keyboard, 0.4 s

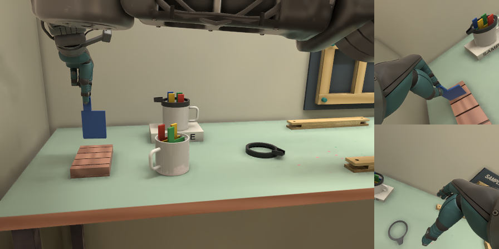R 300 -17 862, -11 99 1, -1 -2 100, 96, tips 15 -12 123, 21 106 124, 4 106 125, -13 107 122. L -256 158 778, -2 100 3, 18 3 -98, 0, tips 15 -35 125, 17 -52 126, 6 -44 65, -10 -41 58. Base. Camera 338, 0 28 96, 100 -1 0

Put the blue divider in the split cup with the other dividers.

L> d43 r48 s8 k1 e23 thumb 0 -1 0 middle 0 -1 -2
